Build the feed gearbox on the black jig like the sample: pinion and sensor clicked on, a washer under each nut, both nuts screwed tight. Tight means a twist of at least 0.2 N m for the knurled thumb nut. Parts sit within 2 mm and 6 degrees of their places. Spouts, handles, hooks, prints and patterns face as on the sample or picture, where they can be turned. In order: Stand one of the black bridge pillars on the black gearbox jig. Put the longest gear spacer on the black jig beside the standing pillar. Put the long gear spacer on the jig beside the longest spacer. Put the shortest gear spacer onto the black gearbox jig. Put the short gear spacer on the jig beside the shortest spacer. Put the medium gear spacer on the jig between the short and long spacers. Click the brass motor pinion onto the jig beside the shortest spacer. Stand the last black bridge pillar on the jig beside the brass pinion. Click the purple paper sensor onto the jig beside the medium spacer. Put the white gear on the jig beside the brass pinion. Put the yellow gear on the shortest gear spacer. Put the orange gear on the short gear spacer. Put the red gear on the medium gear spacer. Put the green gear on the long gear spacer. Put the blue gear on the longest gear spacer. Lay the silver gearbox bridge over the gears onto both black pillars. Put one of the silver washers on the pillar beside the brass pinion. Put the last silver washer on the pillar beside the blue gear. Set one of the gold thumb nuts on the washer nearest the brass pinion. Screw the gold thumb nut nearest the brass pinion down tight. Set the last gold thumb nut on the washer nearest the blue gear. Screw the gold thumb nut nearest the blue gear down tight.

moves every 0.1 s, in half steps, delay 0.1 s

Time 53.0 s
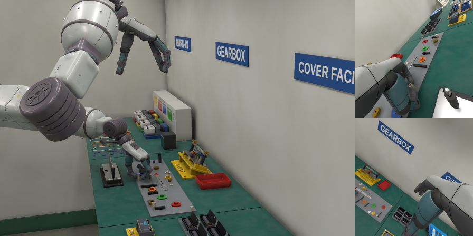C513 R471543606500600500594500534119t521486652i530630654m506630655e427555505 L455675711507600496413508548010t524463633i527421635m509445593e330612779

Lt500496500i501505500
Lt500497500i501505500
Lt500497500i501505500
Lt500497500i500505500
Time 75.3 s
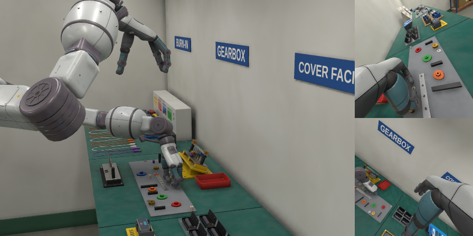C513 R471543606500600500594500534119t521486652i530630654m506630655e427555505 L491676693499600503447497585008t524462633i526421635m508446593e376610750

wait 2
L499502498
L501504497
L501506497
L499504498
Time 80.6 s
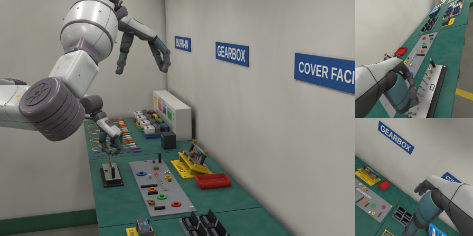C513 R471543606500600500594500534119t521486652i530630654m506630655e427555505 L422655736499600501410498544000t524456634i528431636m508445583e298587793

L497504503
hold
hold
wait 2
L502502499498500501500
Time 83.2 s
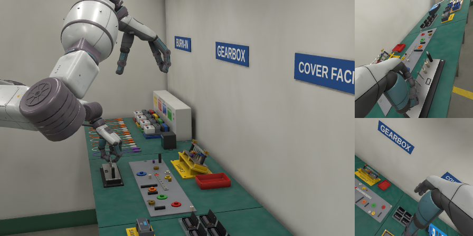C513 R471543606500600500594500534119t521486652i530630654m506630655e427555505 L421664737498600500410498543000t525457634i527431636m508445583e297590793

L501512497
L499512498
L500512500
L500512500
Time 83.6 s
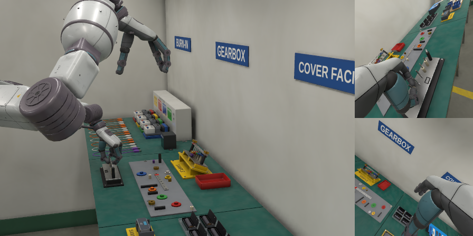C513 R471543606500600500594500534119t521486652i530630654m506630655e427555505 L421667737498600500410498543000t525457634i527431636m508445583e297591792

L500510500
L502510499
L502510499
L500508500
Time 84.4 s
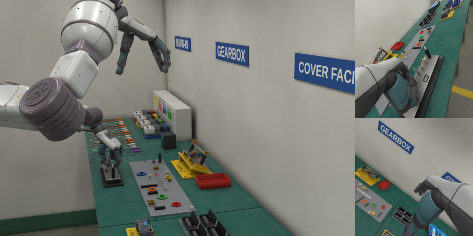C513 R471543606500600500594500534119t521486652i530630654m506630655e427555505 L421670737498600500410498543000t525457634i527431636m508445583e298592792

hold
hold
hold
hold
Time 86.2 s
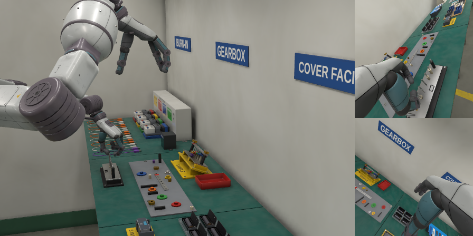C513 R471543606500600500594500534119t521486652i530630654m506630655e427555505 L424655734498600500409498542010t524463634i526420636m508446592e300589793

L567502423499496498500e588542477
L569504418501496497500e592542471
L568506416501496497500e591544465
L568506416499494498500e591544459
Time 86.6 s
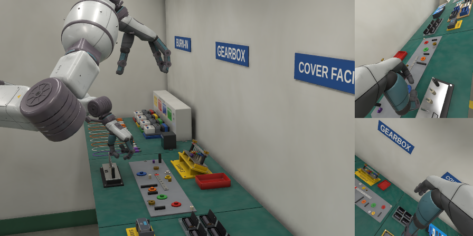C513 R471543606500600500594500534119t521486652i530630654m506630655e427555505 L438655718498600500408498540010t524463633i526420636m508446593e318598788

L568510416499494498500e590542455
L568510416500494496500e588538449
L569510418
L569510418501496497500
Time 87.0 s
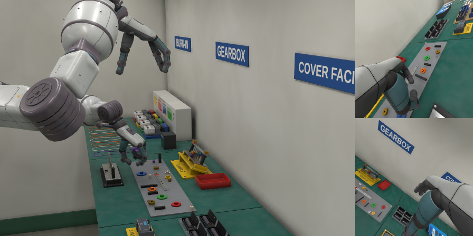C513 R471543606500600500594500534119t521486652i530630654m506630655e427555505 L453657700499600500407500536010t524463633i526420636m508446593e338607778

L568512416499494498500
L568512416499494496500
L569512418500494496500e576522435
L569512418500494496500e574516431
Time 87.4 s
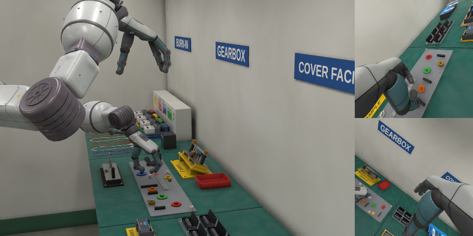C513 R471543606500600500594500534119t521486652i530630654m506630655e427555505 L470660680501600499405501532010t524463633i526420636m508446593e360615761

L568510416500494496500e572516425
L567510417e569516422
L567512417499496498500e565512419
L569510418499494496500e562506416
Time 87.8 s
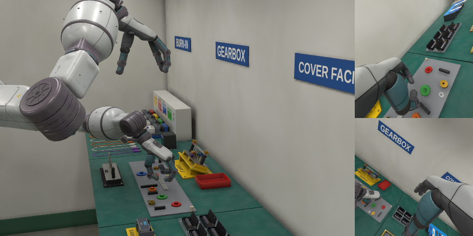C513 R471543606500600500594500534119t521486652i530630654m506630655e427555505 L483662664502600499404502529010t524463633i526420636m508446593e372617748

L569508418500494496500e560502415
L567510418500496496500e556502412
L566510421500496496500e552498413
L557506431
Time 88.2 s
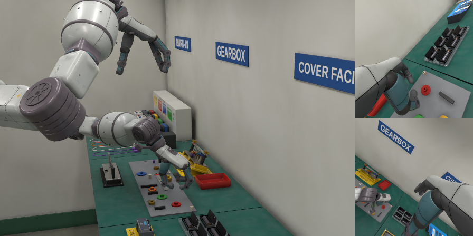C513 R471543606500600500594500534119t521486652i530630654m506630655e427555505 L500664644503600499403503525010t524463633i526420636m508446593e389617725

L547504443499498498500
L534502461499498498500
L521502477
L509502490
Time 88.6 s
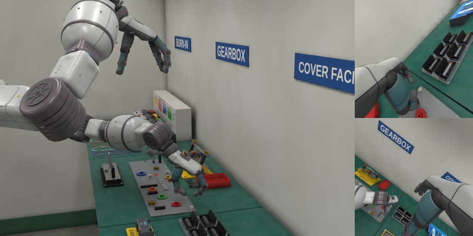C513 R471543606500600500594500534119t521486652i530630654m506630655e427555505 L509665633503600499403504524010t524463633i526420636m508446593e394616715

hold
hold
hold
L501510502
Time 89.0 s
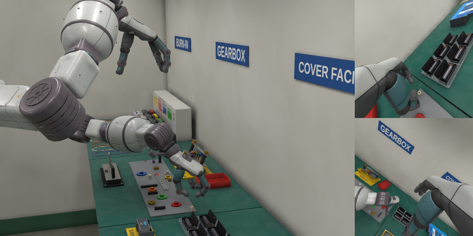C513 R471543606500600500594500534119t521486652i530630654m506630655e427555505 L510665632504600499403504524010t524463633i526420636m508446593e395616713

L501520502
L501534502
L501540502499500498500
L501540502e493514498
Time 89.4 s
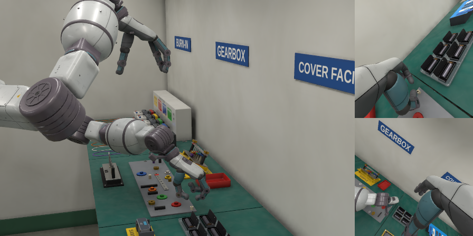C513 R471543606500600500594500534119t521486652i530630654m506630655e427555505 L510669632504600499403504524010t524463633i526420636m508446593e394618712

L501534502e495508498
L500526500e497508497
L499518498e497506497
hold
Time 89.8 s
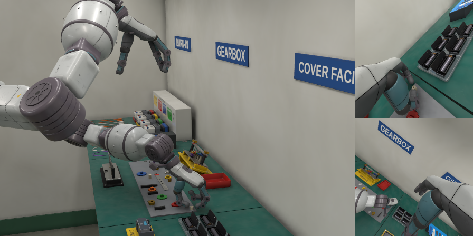C513 R471543606500600500594500534119t521486652i530630654m506630655e427555505 L510676633505600499403505524010t524463633i526420636m508446593e393620711

hold
hold
hold
Lt500499500i500502500
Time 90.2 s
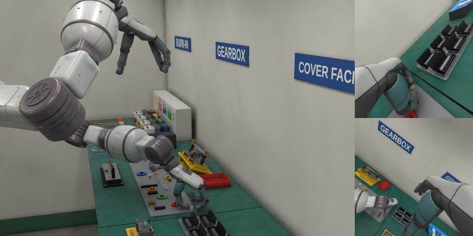C513 R471543606500600500594500534119t521486652i530630654m506630655e427555505 L510677632505600499403505524010t524463633i526420636m508446593e393621711

Lt500496500i500506500
hold
Lt500496500i500506500
Lt500497500i501506500
Li501506500
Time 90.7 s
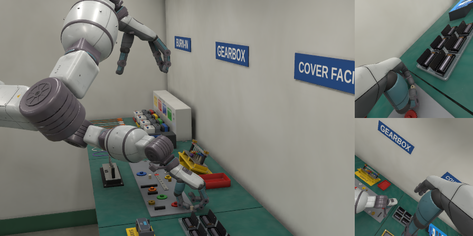C513 R471543606500600500594500534119t521486652i530630654m506630655e427555505 L510677632505600499403505524003t524459633i527426636m508446593e393621711

Lt500501499i500501499
Lt501499498i501502498m500500499
Lt501496497i501503497m500501496
Lt501495498i501504498
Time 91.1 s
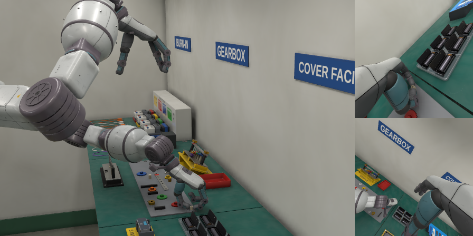C513 R471543606500600500594500534119t521486652i530630654m506630655e427555505 L510677632505600499403505524001t524459633i527429635m508446593e393621711

Lm500500496
L500492500i500505498m500500496
L499482503t501496499m500500496
L490472512t501495499m500500496
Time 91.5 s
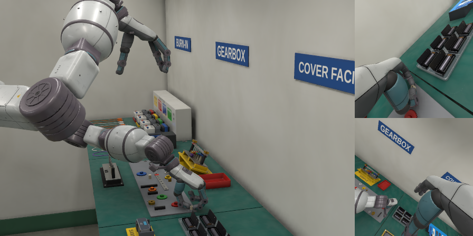C513 R471543606500600500594500534119t521486652i530630654m506630655e427555505 L510677632505600499403505524000t524457632i527430635m509446587e393621711

L478470526500502500500m500500496
L463472544500504500500
L450474560500504500500m500500496
L440476572500506500500e455498590
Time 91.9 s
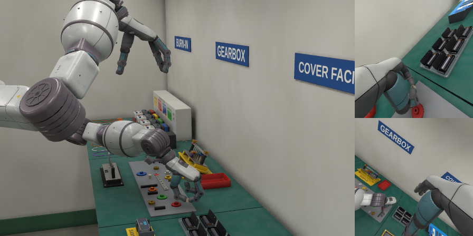C513 R471543606500600500594500534119t521486652i530630654m506630655e427555505 L506671638505600499403506525000t524457633i527430635m509446582e390620719

L434478579498508501500e447494597
L431480582498508501500m500498499e440494596
L427482584499508503500e434492592
L427482584501508502500e431488589
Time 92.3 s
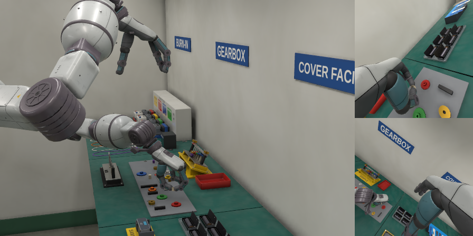C513 R471543606500600500594500534119t521486652i530630654m506630655e427555505 L492666654506600498405507530000t524457633i527430635m509446579e378620739

L428484586500508500500e428484586
L428488586498510501500e425482584
L428486586499510503500e424478581
L428488586499510503500e420474576
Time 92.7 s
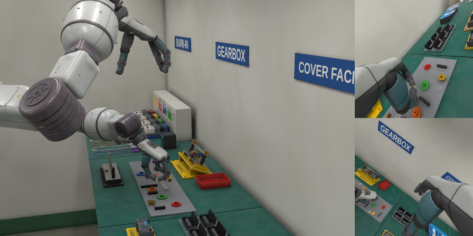C513 R471543606500600500594500534119t521486652i530630654m506630655e427555505 L476662672507600498407507536000t524457633i527430635m509444579e362617758

L428488586499510503500e416468571
L428488586498510501500e412466568
L427490584500508500500e411464564
L427492584501508502500e409460559
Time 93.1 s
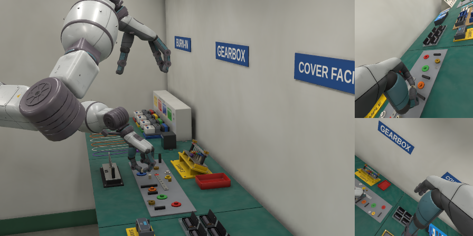C513 R471543606500600500594500534119t521486652i530630654m506630655e427555505 L460659690507600497410508542000t524457633i527430635m509444579e344611773

L428490586499510503500e407456553
L428492586498510501500e405452549
L428496586498508501500
L428492586498508501500
